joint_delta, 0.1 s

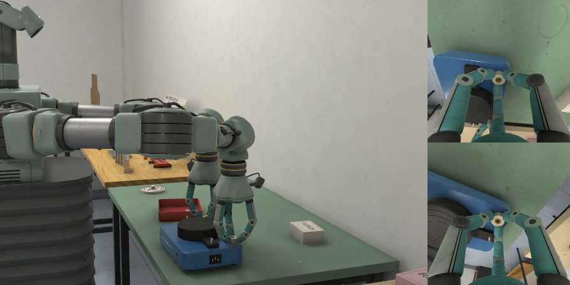R joints 96 45 -102 96 -117 97 -65, 524 -261 69, 0 0 -100, -7 -100 0, 19, tips 0 -18 146, 15 8 146, -15 8 146. L joints 87 -1 -88 74 -129 110 80, 512 -80 69, 0 0 -100, 75 66 0, 18, tips 0 16 145, 14 -8 146, -16 -11 146. Torso joints 303. Base. Camera 114 -1424 489, 29 94 -16, 96 -30 0

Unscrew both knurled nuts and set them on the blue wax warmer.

R496499499502495495508485t500507497i495495497m505495497 L496501499502497497502486t500494498i490503496m512507494 B500500500
